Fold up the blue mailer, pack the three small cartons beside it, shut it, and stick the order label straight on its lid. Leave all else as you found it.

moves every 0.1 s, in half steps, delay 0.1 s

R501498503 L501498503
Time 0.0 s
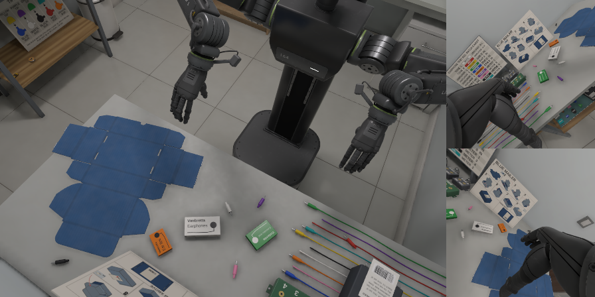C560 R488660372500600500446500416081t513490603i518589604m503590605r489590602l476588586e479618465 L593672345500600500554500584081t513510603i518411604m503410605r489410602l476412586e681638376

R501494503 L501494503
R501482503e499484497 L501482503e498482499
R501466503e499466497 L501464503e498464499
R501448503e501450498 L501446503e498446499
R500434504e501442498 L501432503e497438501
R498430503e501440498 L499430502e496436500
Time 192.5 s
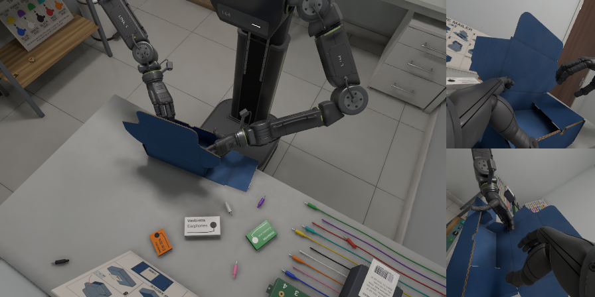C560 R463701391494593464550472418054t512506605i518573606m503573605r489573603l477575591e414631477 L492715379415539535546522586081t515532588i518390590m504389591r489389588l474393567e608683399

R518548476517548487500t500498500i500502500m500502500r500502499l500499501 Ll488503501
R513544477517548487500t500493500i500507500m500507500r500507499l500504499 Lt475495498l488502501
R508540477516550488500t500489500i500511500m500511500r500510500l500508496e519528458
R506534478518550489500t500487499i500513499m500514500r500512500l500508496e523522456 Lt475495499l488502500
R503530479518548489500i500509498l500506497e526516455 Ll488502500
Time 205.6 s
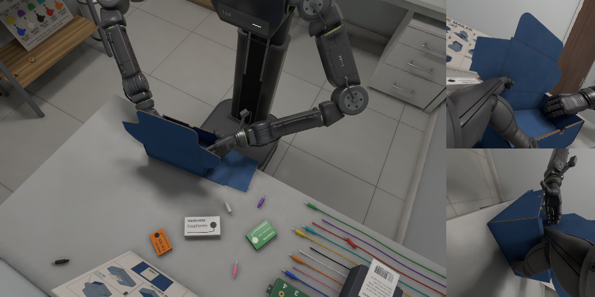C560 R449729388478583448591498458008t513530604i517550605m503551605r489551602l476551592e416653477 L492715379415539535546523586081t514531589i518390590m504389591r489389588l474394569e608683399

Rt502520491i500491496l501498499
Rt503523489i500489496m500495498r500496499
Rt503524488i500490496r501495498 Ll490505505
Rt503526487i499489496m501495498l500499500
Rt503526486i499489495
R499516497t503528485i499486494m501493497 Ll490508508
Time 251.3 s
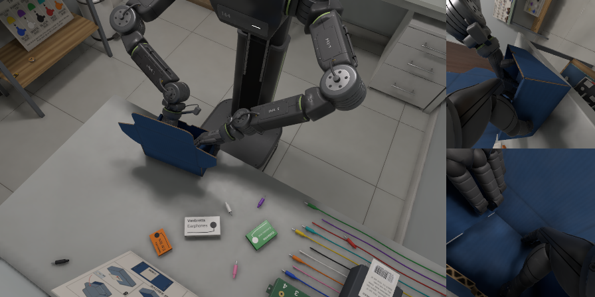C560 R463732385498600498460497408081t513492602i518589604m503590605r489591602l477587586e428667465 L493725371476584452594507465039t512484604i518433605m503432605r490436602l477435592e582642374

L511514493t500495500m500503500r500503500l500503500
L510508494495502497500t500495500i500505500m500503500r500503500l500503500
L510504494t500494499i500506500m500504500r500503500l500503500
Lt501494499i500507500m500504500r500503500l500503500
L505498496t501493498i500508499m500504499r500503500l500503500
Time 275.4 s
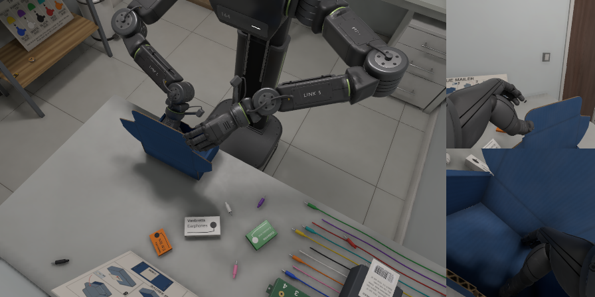C560 R465730385500600501448501414081t513489603i518589604m503589605r489590602l477587586e430667462 L488662354427566518549531582040t512487605i518434605m503434605r489434602l477432591e604631379

hold
hold
hold
R503508495500498500500 L506502506499498502500
R506520490500494500500 L508506509496494502500t500499500r500501500l500501500
R508528491 L493518512i500501500m500501500
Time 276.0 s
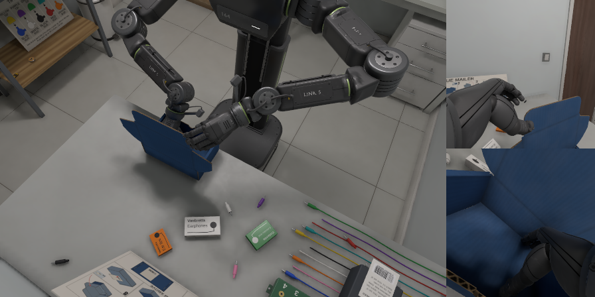C560 R465730384500600501449501414081t513489603i518589604m503589605r489590602l477587586e431668462 L488662354427566518548531582040t512487605i518434605m503434605r489434602l477432591e605632380

R505528496 L471532514t500498500i500502500m500502500r500502500l500502500
R502524501e507506495 L451546513t501495500e453538482
L443550511t500499500
R497522501504498498500m502499502 L455540506m500501500
R499520502m503499503
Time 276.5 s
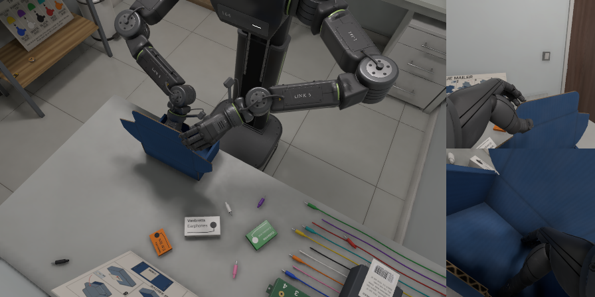C560 R466732383499600499450498413081t513488603i518589604m502590603r489590602l477587586e432668461 L482669357426566516546533582035t513483605i518436605m503436605r489436602l477434591e598639377

hold
Rt500502501 Lt500497500i500503500m500503500r500503500l500504500
Rm504500503 Lt500495500i500505500m500505500r500505500l500506500
Rt499503501 Lt500495500m500505500l500506500
Rm504501503 Lt500495500i500505500m500505500r500505500l500506500
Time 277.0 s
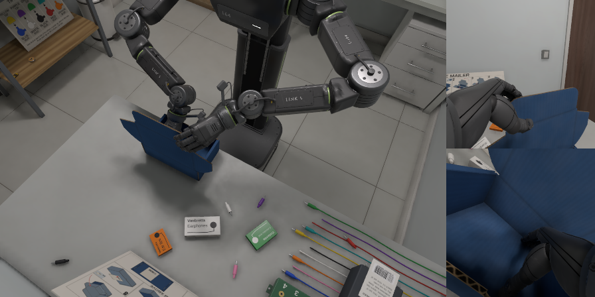C560 R466732383498600498451497413081t513488603i518589604m502589604r489590602l477587586e432668461 L480671357426565515546533582029t512482605i518440605m503440605r489440602l477439591e597641377

Rt499503501 Lt500495500i500505500m500505500r500505500l500505500
Lt500495500i500505500m500505500l500505500
Rt499503501m505501502 Lt500495500i500505500m500505500r500505500l500505500
Lt500495500i500505500m500505500r500505500l500505500
Lt500495500i500505500m500505500l500504500
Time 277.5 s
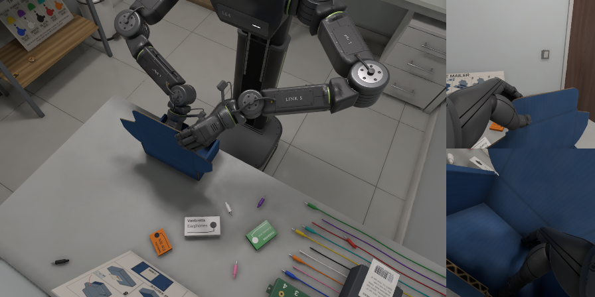C560 R466732383498600497450497413081t513489603i518589604m502589605r489590602l477587586e432668461 L480671358426565515546533582015t513475605i518446605m503447605r489446602l477446591e597641377

Rm505501502 Lt500495500i500505500m500505500r500505500l500504500
Lt500495500i500506500m500505500r500505500l500504500
Rm505501502 Lt500495500i500506500m500505500r500505500l500504500
Lt500495500i500506500m500505500r500505500l500504500
Rm506501501 Li499502499m500501499r500506500l500505500
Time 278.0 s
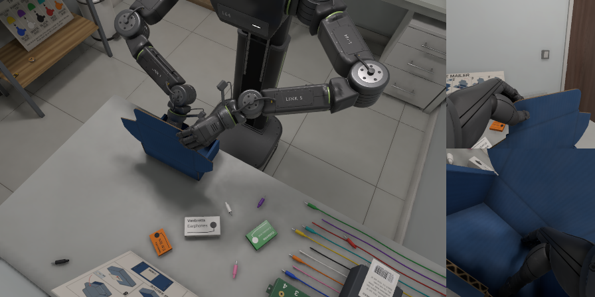C560 R466732383498600497450497413081t513489603i518589604m503589606r489590602l477587586e432668461 L480671358426565515546533582002t513468605i518453606m503455606r489454602l477453591e597641377

Rt499503501 Lt501487494i499508496m500502498r500506500l500505500
Lt503475487i498514493m500505496
Lt504468481i498519491m501508496
Lt504470483i499519491m501508496r501506497
Rt498503501 L499500497499500502500t504472484l500501500
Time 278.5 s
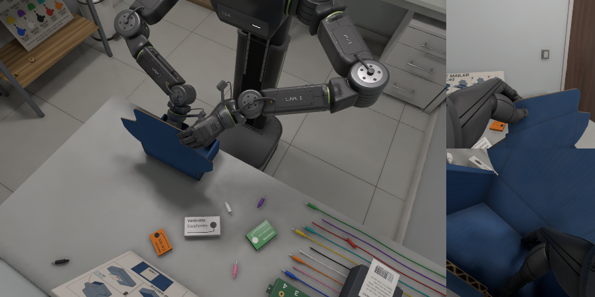C560 R466732383498600498450497413081t513489603i518589604m503589605r489590602l477587586e432668461 L480671358426566515546533582000t513464604i518454606m504456605r489459603l477458591e597641377

L500500500490500506500i498520490
Rm505501501 L500502500480500511500
L501502503473500515500
L501504503469500517500
L502504504468500516500
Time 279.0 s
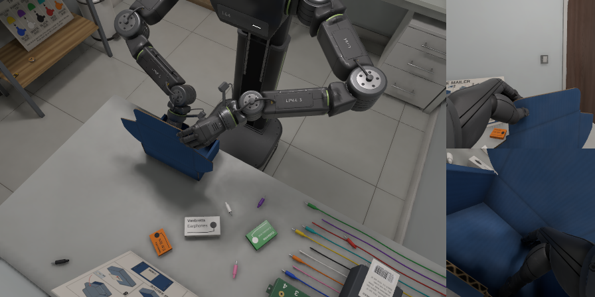C560 R466732383498600498450497413081t513489603i518589604m504590605r489590602l477587586e432668461 L480671358422562507544546577000t514465604i518454606m504457604r489461602l477459591e598648378

L501506505466500515500
L501508505466500515500t501471483r501503499
L501508505466500515500
Rm505500502 L501510505465500512500e506560522
L501510505465500512500e502560524
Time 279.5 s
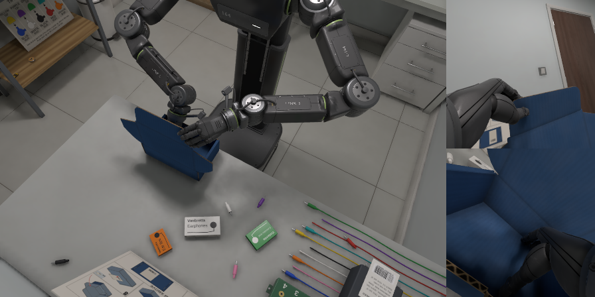C560 R466732383498600498450497413081t513490603i518589604m504591605r489590602l477587586e432668461 L481672359416554495539566564000t515464604i518453606m504457604r489462602l477459591e600661382

L499514506462502515500e501568531
L499516506459502516500e498582540
Rm505499502 L497518505454504515500e492596551
Rt497502501 L497522505452502516500t499472484i498522489m500506497r500501500e487608562
L498526503453502514500e484598560
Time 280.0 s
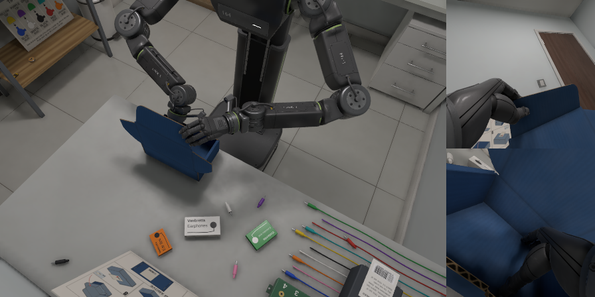C560 R466732383498600498450497414081t513490603i518589604m503591605r489590602l477587586e432668461 L481673360411542483532585542000t516464604i518453606m504458604r490463601l477459591e601675389

L497530501454502513500e487560539
Rm505498501 L497532501453504510500t498473484r500499500e491518508
Rt497501500m504497501 L496534502452506512500e490486485
L497534505452508512500t497474485i498523488r501501499e488462468
Rm504496502 L497534505454510513500t497475486i498524488r501503498e481448457
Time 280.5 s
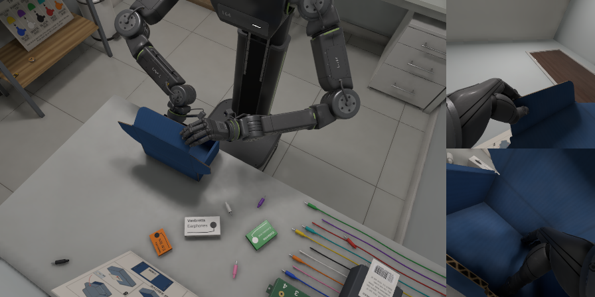C560 R466732383498600498450497413081t513490603i518589604m504591605r489590602l477587586e432668461 L482677360407526473524596512000t515462603i518452606m504456605r489461602l477459591e599680392

Rt497501500 L498536503454512513500e473444455
Rm504496502 L497536501455512511500t497476486r501505498e465454461
L497534498456510512500e459464467
Rm504495502 L497532498458510513500e453474473
Rt497501500 L498532496458512513500r501503498e449482480
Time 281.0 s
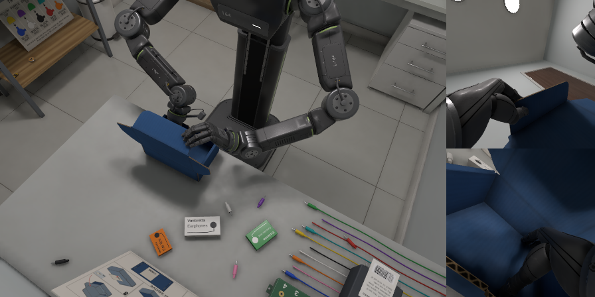C560 R466732383498600498450497413081t513490603i518589604m503591605r489590602l477587586e432668461 L482681361404508474514597480000t514463603i518452606m504456605r489461602l477459591e592672384

L496530495461512512500e448492486
Rm504495503 L496528495465510512500e448498491
Rt497502500 L494524494470508513500e450502494
Rm504494503 L494524494472508512500t497474485i498522489r501504498e451504497
Rt497502500 L495522493476508509500e453504498
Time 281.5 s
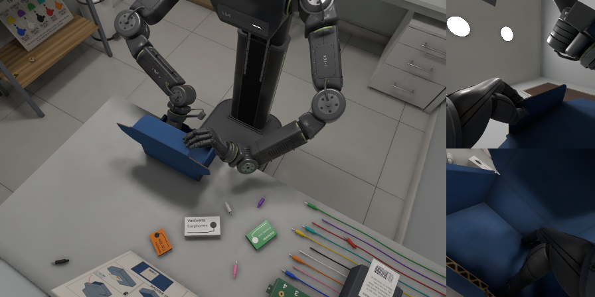C560 R466732383498600498450497413081t513490603i518589604m503591605r489590602l477587586e432668461 L482685360402493480502590457000t514464604i518453606m504457604r489461602l477459591e582671383

L494518494484506507500
Rt497503501
Rt497504501 L497502501506498497500
Rm504493503 L498492503519496490500
Rt498505501 L500486504529494486500i498520490m500505498
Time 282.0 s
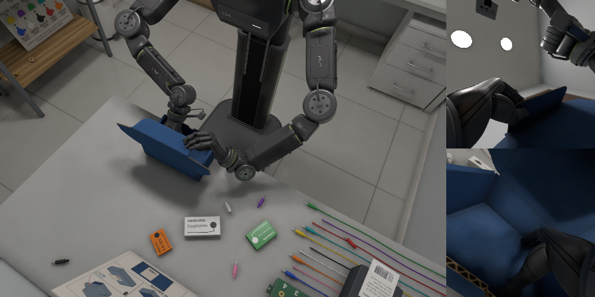C560 R466732383498600498450497413081t512490603i518589604m503591605r489590602l477587586e432668461 L482686360402490482500589454000t513465604i518454606m504457604r489461602l477459591e580671383

L500484507531492486500
L500482507534492485500
Rm504492502 L500482507533492487500t498479490i499516493m500504498
Rt498505501 L500482507533492487500t499492497i500506498m500501499r500501499
Rt498505500 L500484507532492488500t500501500i499500500m500499500r500499500
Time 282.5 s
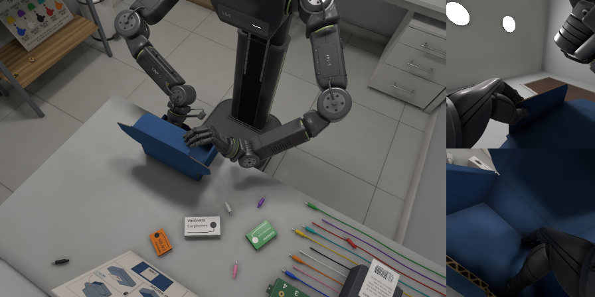C560 R466732383498600498450497413081t512490603i518589604m503591605r489590602l477587586e432668461 L482683362403504476510596474000t514466604i521455606m504457604r489462601l477459591e589669382

Rt498504500 L500484507532494488500i497498500m500498500r500498500l500498500
L502484508531494490500i499500499m500499500r500499500l500499500
Rm503491503 L502484508534494489500i500500499l500498500
L501486505534494489500t499502500i500498500m500497500r500497500l500497500
L501486505535494490500t499509500i500492500m500491500r500487502l499488501
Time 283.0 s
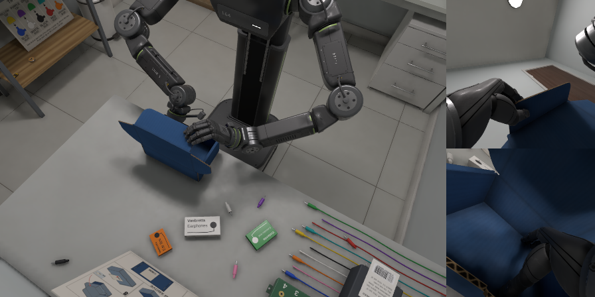C560 R466732383498600498450497413081t512490603i518589604m504591605r489590602l477587586e432668461 L483680363405517474518598497002t514467604i518451605m504455604r489459602l477457591e596667383

Rm503490503 L501486505535494490500t499505500i500496500m500494501r500493500l500493500
L501488503535494490500t499508500i500493499m500492501r501493499l500488500
L499490502536496489500t500503500i500499500m500497501r500495499l500495500
Rt499504501 L500490500535496488500t500506500i500496500m500494500r500492500l500493500
L502488501532496488500t500503500i500499500m500497500
